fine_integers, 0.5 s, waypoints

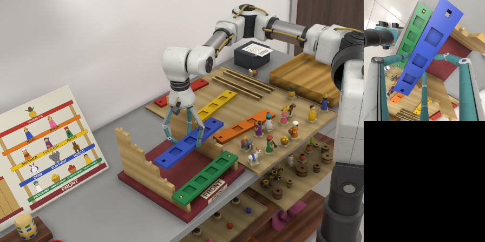R 514 5 183, -1 -1 -100, 92 -40 -1, 65, tips 0 -47 199, 30 18 198, -30 18 198. Base. Camera 101 1021 1028, 31 -76 -57, -94 -32 -9
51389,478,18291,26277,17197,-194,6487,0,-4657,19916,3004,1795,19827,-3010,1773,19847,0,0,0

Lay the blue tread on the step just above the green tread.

51030,1258,13169,26294,17243,-111,4964,0,-2866,19731,2980,698,19714,-2895,576,19680,1,-3,4
